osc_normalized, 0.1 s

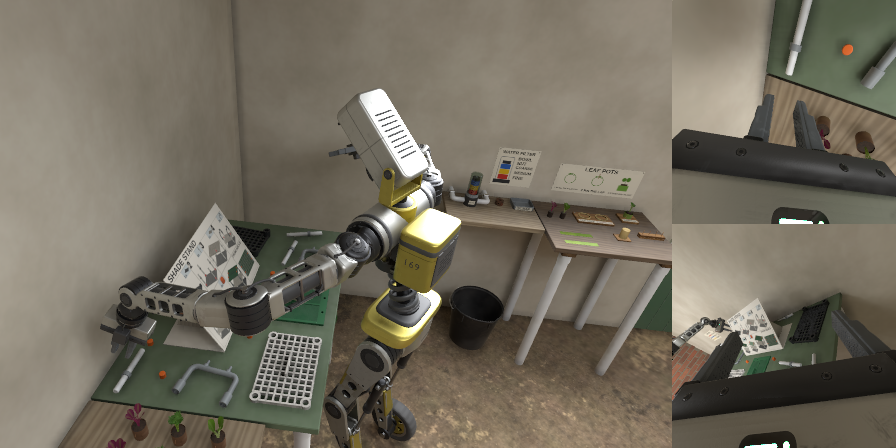R 559 -435 317, 51 85 -11, 73 -50 -48, 110. L 424 645 175, 28 21 -94, -82 -45 -35, 25. Base. Camera -401 961 1073, 46 -70 -55, -81 -59 6

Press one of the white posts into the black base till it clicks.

[0.000, 0.000, 0.000, 0.000, 0.000, 0.000, -1.00, 0.020, 0.006, -0.044, -0.013, 0.015, -0.014, 0.54, 0.000, 0.000, 0.000]
